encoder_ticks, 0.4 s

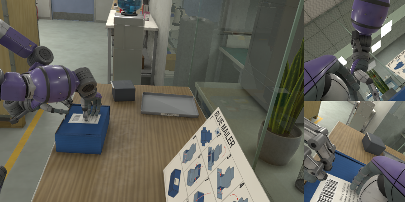R joints 94 20 -79 62 102 -60 -48, 565 2 95, -7 2 -100, 15 99 1, 29, tips 14 25 124, 21 69 125, 4 68 125, -12 70 121. L joints 75 23 -113 104 -60 -99 103, 483 -2 122, 93 -1 -36, -36 13 -92, 22, tips 15 -28 125, 21 -65 125, 4 -65 125, -12 -66 121. Torso joints 452. Base. Camera 778 -978 636, 3 90 -42, 100 0 8
3115,2280,1151,2757,3210,1361,1500,29,14,25,124,21,69,125,4,68,125,-12,70,121,2904,2305,763,3233,1361,921,3223,22,15,-28,125,21,-65,125,4,-65,125,-12,-66,121,452,0,0,2048

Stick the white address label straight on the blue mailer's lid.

3112,2277,1148,2749,3210,1358,1497,31,15,25,124,21,69,125,4,72,128,-12,70,121,2891,2309,775,3238,1348,926,3212,22,15,-29,124,21,-64,125,4,-65,125,-12,-65,121,452,0,0,2048
